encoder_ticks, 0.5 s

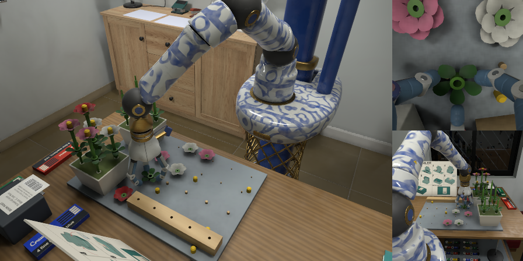R joints 1 52 -29 90 31 46 -93, 542 -185 812, 0 0 -100, 64 77 0, 47, tips 0 -31 147, 27 15 147, -29 16 147. Torso joints 523. Base. Camera 968 263 1426, -67 -44 -60, -54 84 -1
2064,2639,1722,3075,2405,2574,984,47,0,-31,147,27,15,147,-29,16,147,523,0,0,2048

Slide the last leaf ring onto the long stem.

2065,2638,1722,3077,2405,2572,983,29,0,-26,146,20,12,146,-23,14,146,523,0,0,2048
